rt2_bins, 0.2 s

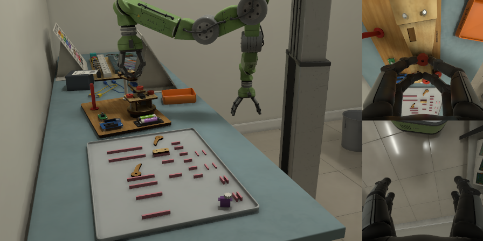R 71 -458 598, 0 0 -100, 99 13 0, 126, tips 18 -74 147, 18 74 147, -18 74 147, -18 -74 147. L 564 151 972, -4 9 -99, -95 -32 0, 18, tips 18 17 146, 18 -17 146, -18 -6 142, -18 6 142. Base. Camera 270 1523 1314, 8 -93 -36, -100 -7 -3

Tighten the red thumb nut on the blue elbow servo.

0 128 128 128 128 128 128 0 128 128 128 128 128 128 128 128 128 128 128 128 134 128 127 127 127 43 249 128 128 128 128 128 128 128 128 128 128 128 128 128 128 128
